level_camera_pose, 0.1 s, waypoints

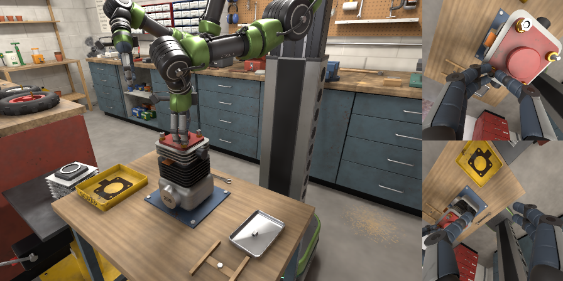R -282 164 833, 0 100 0, -28 0 96, 70, tips 0 -45 145, 12 43 147, -12 43 146. L -90 293 625, -5 100 1, 18 0 98, 5, tips 0 12 145, 12 -10 147, -12 -9 146. Base. Camera 549, -2 44 90, 100 4 0
R430541458500600500472500596070t500500500i500500500m500500500 L477573406495600501518500598005t500500500i500500500m500500500 B500500500

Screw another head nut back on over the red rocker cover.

R430541458500600500471500596071 L477573406496600498474501596015t500506500i500493500m500493500
